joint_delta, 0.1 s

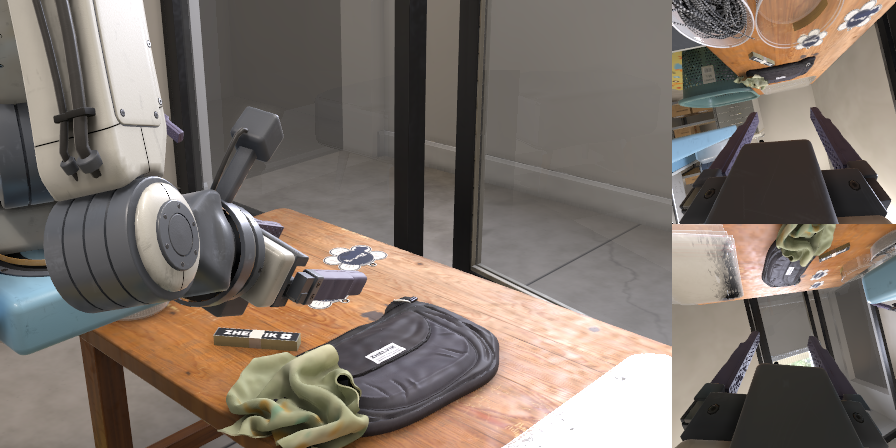R joints 109 27 130 45 82 37, 381 -411 739, 85 34 -40, -22 92 32, 72. L joints 35 41 123 57 74 7, 604 172 671, 12 -90 -42, 99 7 13, 77. Torso joints 411. Camera -44 -890 1018, 64 68 -36, 72 -69 -2

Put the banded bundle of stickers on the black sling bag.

R444469474481468486497 L443470487465459500499
